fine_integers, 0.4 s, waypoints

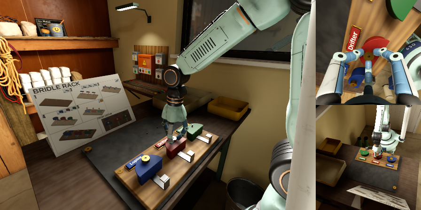R 315 86 90, 0 0 -100, -99 -10 0, 27, tips 0 -21 147, 19 11 147, -19 11 147. Base. Camera -48 410 446, 75 -52 -41, -56 -83 0
31488,8594,9012,23314,-21024,9,2716,0,-2079,14690,1876,1093,14665,-1934,1099,14665,0,0,0

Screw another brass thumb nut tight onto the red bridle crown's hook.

31519,8590,8997,18189,-25590,10,889,0,-1280,14427,978,529,14298,-1024,573,14302,-7,6,0
